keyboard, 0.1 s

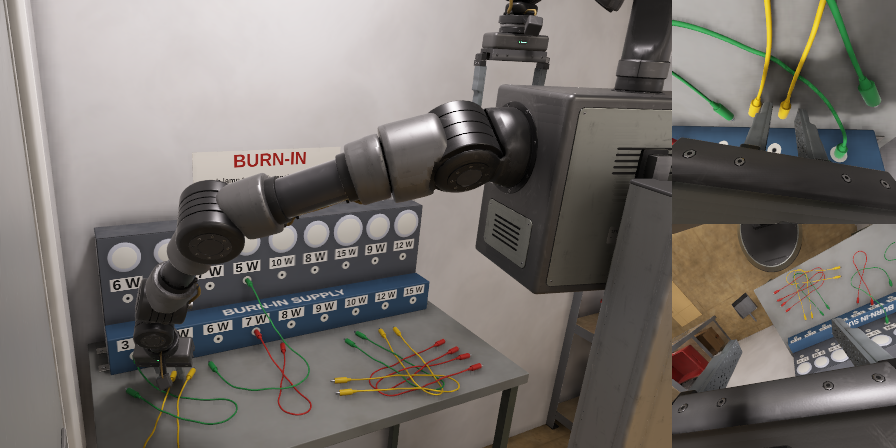R 329 78 1016, 0 100 0, -97 0 -23, 110. L -324 688 974, -4 87 50, -100 0 -8, 28. Base. Camera 712, 2 32 95, 100 -5 0

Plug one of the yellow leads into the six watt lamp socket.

-
